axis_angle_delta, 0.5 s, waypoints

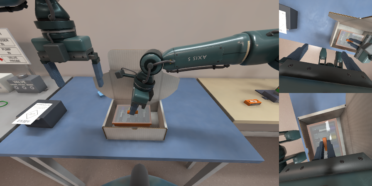R 399 28 950, 0 31 -95, 100 -2 -1, 11. L 377 178 1094, 0 0 -100, 0 -100 0, 110. Base. Head 0 37. Camera 116 0 1252, 80 0 -60, 0 -100 0

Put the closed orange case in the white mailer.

right position: 0.0 0.0 -5.1; rotation: -0.50 -0.81 0.32 0.3; gripper: 0.8
left position: 0.0 0.0 0.0; rotation: -0.11 0.97 0.21 0.1
base: 0.0 0.0 0.0
head: -0.2 -0.1
